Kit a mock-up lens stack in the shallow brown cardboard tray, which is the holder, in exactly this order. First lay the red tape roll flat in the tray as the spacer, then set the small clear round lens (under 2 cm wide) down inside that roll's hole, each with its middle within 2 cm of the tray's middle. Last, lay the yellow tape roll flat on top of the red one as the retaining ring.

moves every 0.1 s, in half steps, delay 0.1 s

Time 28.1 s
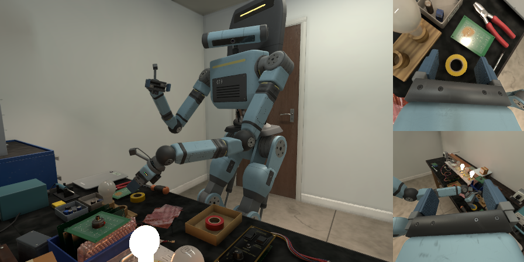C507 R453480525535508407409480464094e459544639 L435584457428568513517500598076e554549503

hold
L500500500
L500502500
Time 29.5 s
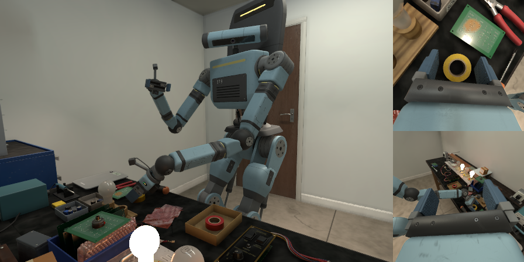C507 R453480525535508407409480464094e459544639 L434594458428568513517500598076e552548503

hold
hold
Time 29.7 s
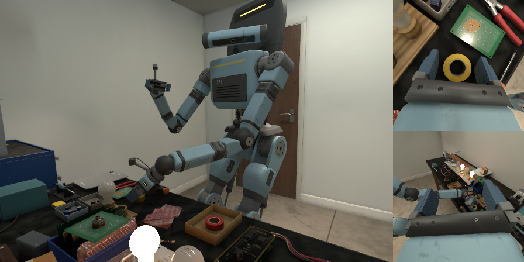C507 R453480525535508407409480464094e459544639 L434594458428568513517500598057e552548503

hold
L500500500500500500493
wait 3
L502482499
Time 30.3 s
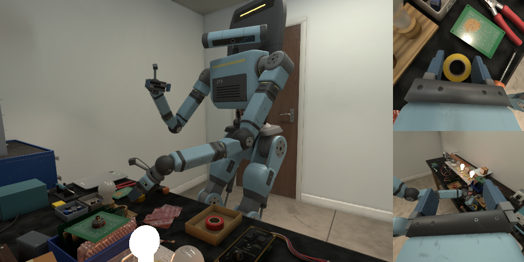C507 R453480525535508407409480464094e459544639 L434594458428568513517500598057e552548503

L506462495
L521448485500496500500
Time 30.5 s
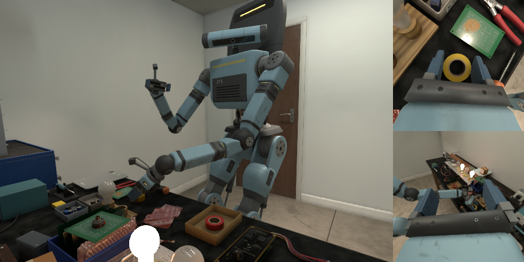C507 R453480525535508407409480464094e459544639 L434591457428568513517500598057e553549503

L539442471500490500500
L562454455501486502500e549524495
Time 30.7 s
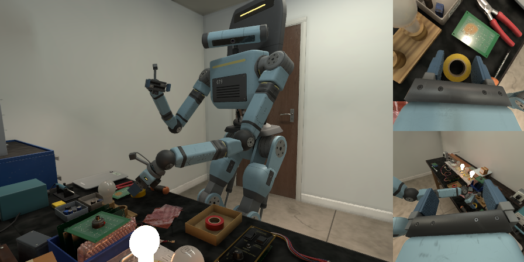C507 R453480525535507407409480464094e459544639 L438583454427568510514500599057e556551503

L577474440501482502500e559526492
L586492436500480500500e559524497
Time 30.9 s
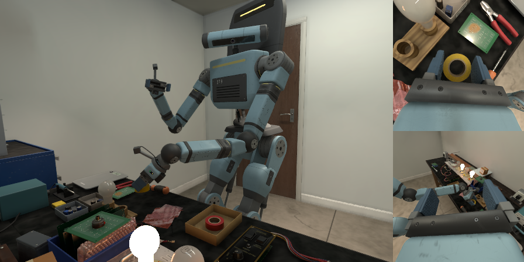C507 R453480526535507407409480464094e459545639 L445580450426567507509500600057e563554502

L586498436500478500500e556522500
L588500435500478500500
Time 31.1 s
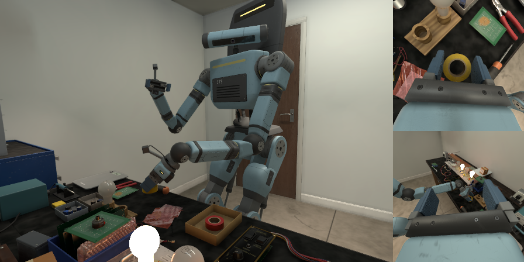C507 R453480525535508407409480464094e459544639 L454579442426567501501500600057e569556502

L588502435500476500500
L587502433500476500500
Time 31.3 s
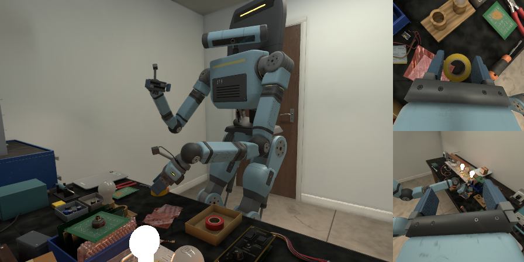C507 R453480525535507407409480464094e459544639 L464579435426567494492500600057e575558503

L587502433500476500500
L590500434499476498500e547510496
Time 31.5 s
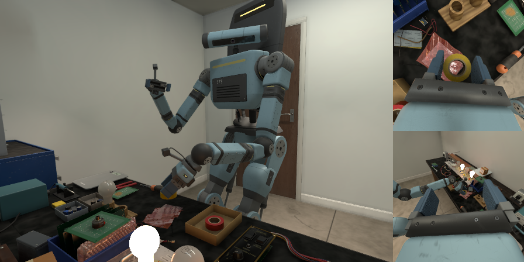C507 R453480525535507407409480464094e459544639 L476580426427567486481500598057e580560503

L588500435499476498500e546508494
L588500435500478500500e541506492
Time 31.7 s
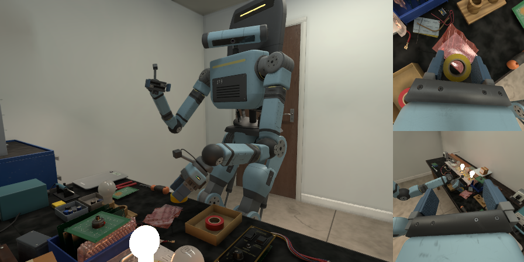C507 R453480525535507407409480464094e459544639 L486579418429568479472500596057e585560502

L587504437500480500500e538504492
L580506441500482500500e536502491
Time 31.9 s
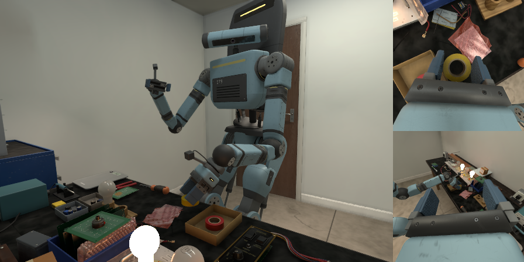C507 R453480525535508407409480464094e459544639 L493580413431568475466500594057e589561501

L568510449500486500500
L549516464500492500500
